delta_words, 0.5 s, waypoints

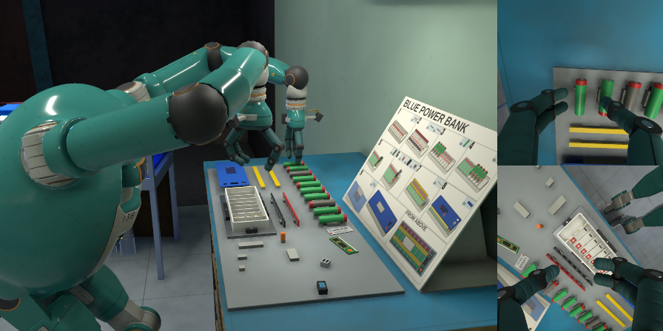R 4 337 992, 0 100 -1, -85 1 52, 46, tips 0 -37 137, 12 25 131, -12 25 131. L 131 433 1360, -1 100 -1, 14 -1 -99, 47, tips 0 39 146, 12 -26 147, -12 -26 147. Base. Camera 481, -1 32 95, 100 2 0

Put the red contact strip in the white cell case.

R right 70 down 74 away 27 ccw 24 close 27t500513493i500486500m500486500 L right 0 close 34t500474495i500517496m500517496 B500501500
